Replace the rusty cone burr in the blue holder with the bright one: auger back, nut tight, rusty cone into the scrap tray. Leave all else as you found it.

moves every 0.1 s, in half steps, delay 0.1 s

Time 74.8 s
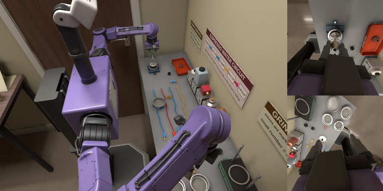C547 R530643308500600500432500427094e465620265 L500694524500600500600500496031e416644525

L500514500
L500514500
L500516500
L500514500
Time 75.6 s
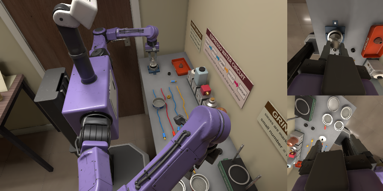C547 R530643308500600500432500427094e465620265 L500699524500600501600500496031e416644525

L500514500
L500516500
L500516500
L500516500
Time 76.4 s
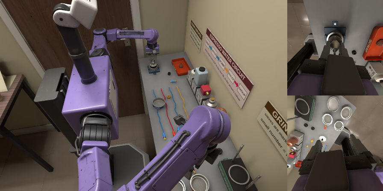C547 R530643308500600500432500427094e465620265 L500703524500600500600500495031e416644525

L500514500
L500514500
L500514500
L500518500
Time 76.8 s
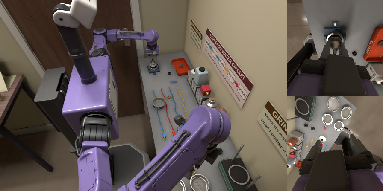C547 R530643308500600500432500427094e465620265 L500705524500600501600500495031e416644525

L500524500
L500528500
L502502501
hold
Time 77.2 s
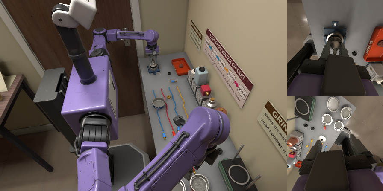C547 R530643307500600500432500427094e465620265 L500705524500600501600500495031e416644525

hold
hold
hold
hold
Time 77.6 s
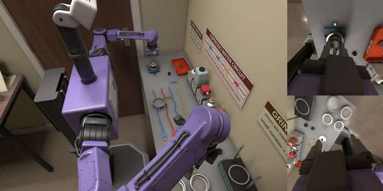C547 R530643308500600500432500427094e465620265 L500705524500600501600500495031e416644525

L500502500500498500512
hold
hold
hold
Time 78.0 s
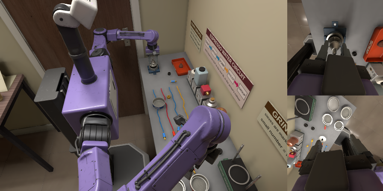C547 R530643308500600500432500427094e465620265 L500705524500600501600500496043e416644525

L500492500
L500480500
L500458500
L500428500
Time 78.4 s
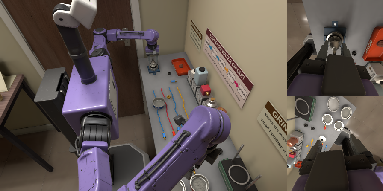C547 R530643308500600500432500427094e465620265 L500703524500600501600500496043e416644525

L501406498
L505396497
L518410488500502500497
L540440474
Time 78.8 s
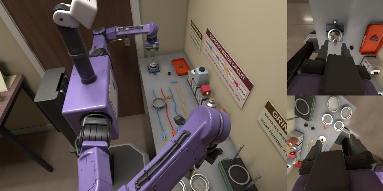C547 R530643308500600500432500427094e465620265 L501688523500600501600500496040e417643526

L566480458500500500496
L591516442
L603550435
L603576433
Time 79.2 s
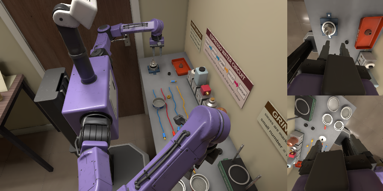C547 R530643308500600500432500427094e465620265 L510686517500600501600500496036e425641527

L593596441
L578606449
L560602463
L538584475
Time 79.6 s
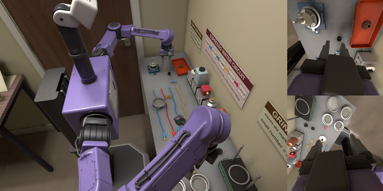C547 R530643308500600500432500427094e465620265 L524700508499600501600501496036e441638526

L520560487
L508536494
hold
hold
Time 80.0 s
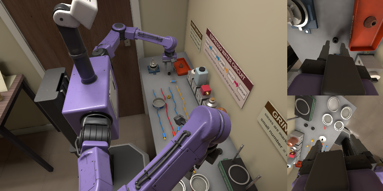C547 R530643308500600500432500427094e465620265 L528710506500600501600500496036e448639525

hold
hold
L502510501
L502522501
L502538499
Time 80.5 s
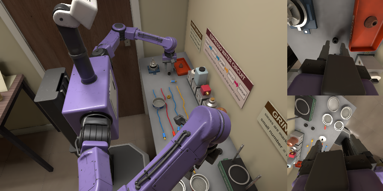C547 R530643308500600500432500427094e465620265 L528711506500600501600500496036e448639525

L502550499
L502548499
L500538500
L500524500
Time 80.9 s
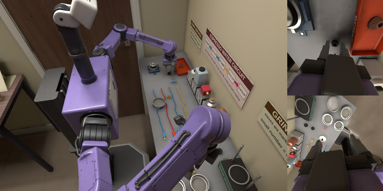C547 R530643308500600500432500427094e465620265 L528717506500600501600500496036e450640524

hold
hold
L500500500500500500480
hold
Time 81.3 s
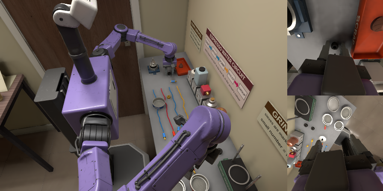C547 R530643308500600500432500427094e465620265 L528720506500600501600500496036e450641524

hold
hold
L500500500
L500500500500500500493
L500500500500500500504
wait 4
L500488500e496502499
L500470500e491500504
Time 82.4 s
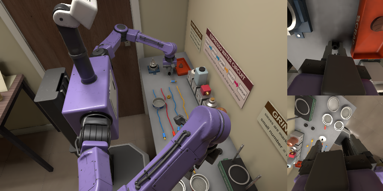C547 R530643308500600500432500427094e465620265 L528720506500600501600500496022e450641524

L497440503e481494507
L490414506
L473394515500498500500
L455384527499496502500
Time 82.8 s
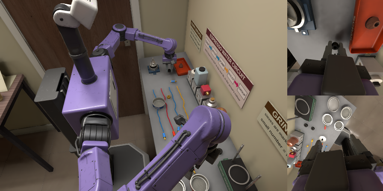C547 R530643308500600500432500427094e465620265 L527709506500600501600500496022e446639525

L437382539499494502500
L420388549499492502500
L405406559499490502500
L395428564499490502500
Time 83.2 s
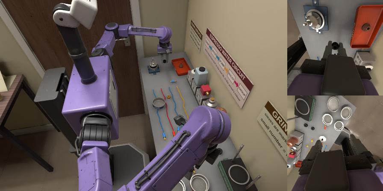C547 R530643308500600500432500427094e465620265 L517691513501600500600499500022e433639527

L398458563499492502500
L408486556499494502500
L435510540
L460526526
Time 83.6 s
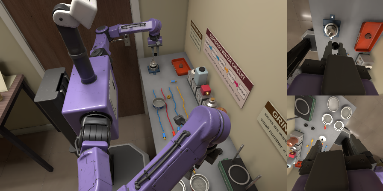C547 R530643308500600500432500427094e465620265 L503686521501600500600499504022e422642526

L480524511500498500500
L493516504
hold
hold
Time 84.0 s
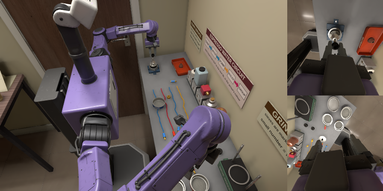C547 R530643308500600500432500427094e465620265 L500689523500600500600500505022e416644525

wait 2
L500502500
L500506500
L501510498
L501514498
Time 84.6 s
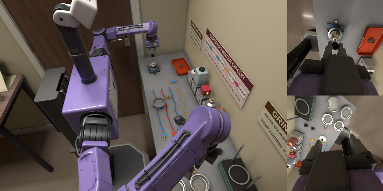C547 R530643308500600500432500427094e465620265 L500690523500600500600500505022e416644525

L501514498
L500516500
L500514500
L500514500
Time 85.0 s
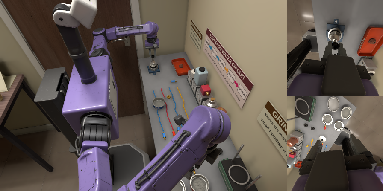C547 R530643308500600500432500427094e465620265 L500692523500600500600500505022e416644525

L500514500
L500516500
L500516500
L500516500
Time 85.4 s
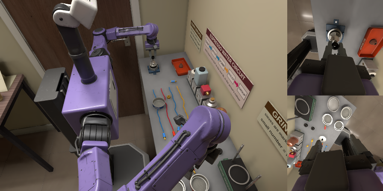C547 R530643308500600500432500427094e465620265 L500694523500600500600500505022e416644525

L500516500
L500514500
L500514500
L500514500
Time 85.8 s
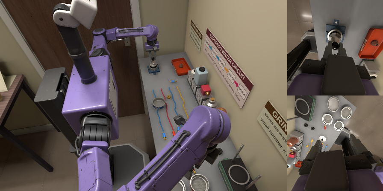C547 R530643308500600500432500427094e465620265 L500697523500600500600500505022e416645525

L500516500
L500516500
L500516500
L500520500
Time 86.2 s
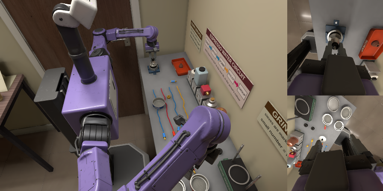C547 R530643308500600500432500427094e465620265 L500698523501600500600499505022e416645525

L502502501
hold
hold
hold
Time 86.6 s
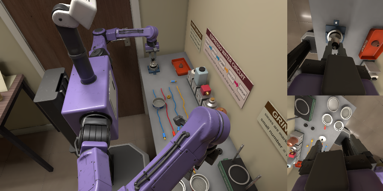C547 R530643308500600500432500427094e465620265 L500698523500600500600500505022e416645525

hold
hold
L500502500500500500512
hold
hold
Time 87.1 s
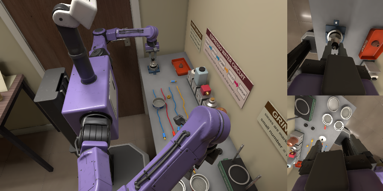C547 R530643308500600500432500427094e465620265 L500698523500600500600500505034e416645525

hold
L498492499
L500480500
L501458498
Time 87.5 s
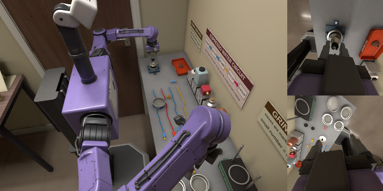C547 R530643308500600500432500427094e465620265 L500698523500600500600500505034e416645525

L502432499500502500500
L507422489502512501500
L518436474504530501500
L530462450508554500500
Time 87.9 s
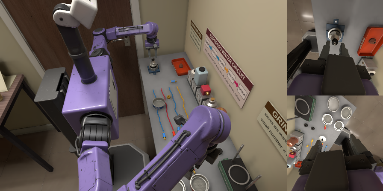C547 R530643308500600500432500427094e465620265 L500689523501600500600499502034e417644526

L547490428513580499500
L558512410518600495500
L563526399524610490500
L563536391526614482500
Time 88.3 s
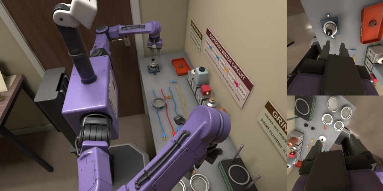C547 R530643308500600500432500427094e465620265 L507687512503600507592500462034e425641527

L561542384525616476500
L558546379525618470500
L555548374523618463500
L551548367516618457500
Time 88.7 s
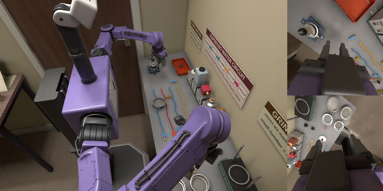C547 R530643308500600500432500427094e465620265 L517693495521597514554500416034e431639527

L545546361509618451500
L536546354502618449500
L523544347495618445500
L511544345488614445500
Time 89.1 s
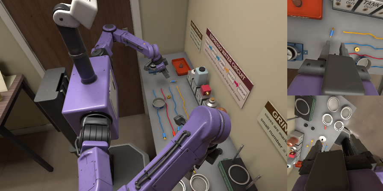C547 R530643308500600500432500427094e465620265 L524701474548588497494499400034e432641527

L499544352481606449500
L492542378481588457500
L490538416482562468500
L493530450487538480500
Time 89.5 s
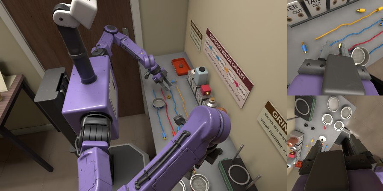C547 R530643308500600500432500427094e465620265 L524707454557574464447499415034e433642527

L496520476492520490500
hold
L499506496
L498502499498502499500
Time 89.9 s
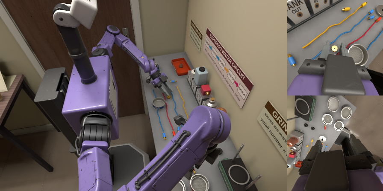C547 R530643308500600500432500427094e465620265 L524711448556567451434500425034e435643527

L500502500
hold
hold
hold
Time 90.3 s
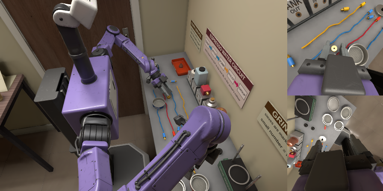C547 R530643308500600500432500427094e465620265 L523711448555567450433500426034e435643527

L498500499506492508504
L498500499511484513500
L499500502517476521500
L499502502520470526500
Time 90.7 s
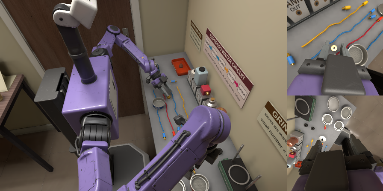C547 R530643308500600500432500427094e465620265 L523711448555570455436500423038e436643526

L499504502523466531500e561492488
L499506502522464533500
L498506501521464535500
L499506502519464536500
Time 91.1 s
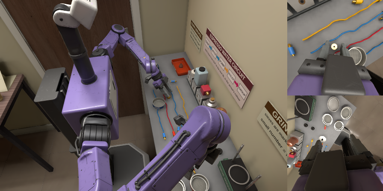C547 R530643308500600500432500427094e465620265 L523712448547584474453500412038e447641525

L498506501517464538500
L498508501514464539500
L498508501514464539500
L498510501512466541500
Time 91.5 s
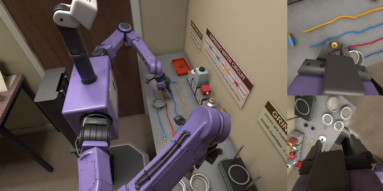C547 R530643308500600500432500427094e465620265 L523713448532594489471499404038e460637520

L498512501510466540500
L498512501508466539500
L498514501505464541500
L498516501504466538500e548494468
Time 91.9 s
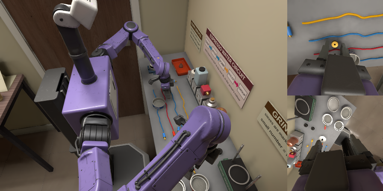C547 R530643308500600500432500427094e465620265 L523715448515599498486500401038e468634516

L499520502502474530500
L498522499
L500520500
L498516499
